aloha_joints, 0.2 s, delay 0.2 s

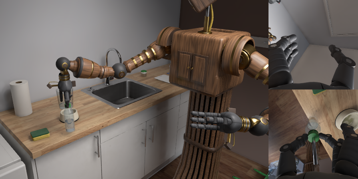R joints 56 23 51 15 -109 99, 687 -461 1110, 2 3 -100, -39 -92 -4, 25, tips 0 -22 144, 23 78 145, 0 21 145, -23 79 144. L joints -9 63 113 5 17 -60, 595 332 1292, 81 -56 19, 43 77 47, 87, tips 0 53 145, 23 -51 147, 0 -51 147, -23 -51 147. Torso joints 904. Camera 1289 690 1697, -66 -66 -37, -71 70 2
[-0.153, 1.103, 1.972, 0.084, 0.296, -1.046, 0.69, 0.000, 0.053, 0.145, 0.023, -0.051, 0.147, 0.000, -0.051, 0.147, -0.023, -0.051, 0.147, 0.984, 0.399, 0.893, 0.267, -1.896, 1.726, 0.20, 0.000, -0.022, 0.144, 0.023, 0.078, 0.145, 0.000, 0.021, 0.145, -0.023, 0.079, 0.144, 0.904]

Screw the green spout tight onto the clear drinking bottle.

[-0.142, 0.861, 2.013, 0.268, 0.080, -1.007, 0.69, 0.000, 0.053, 0.146, 0.023, -0.051, 0.147, 0.000, -0.051, 0.147, -0.023, -0.051, 0.147, 0.968, 0.355, 0.955, 0.297, -1.935, 1.740, 0.08, 0.000, 0.001, 0.135, 0.023, 0.078, 0.145, 0.000, -0.013, 0.128, -0.023, 0.078, 0.145, 0.904]
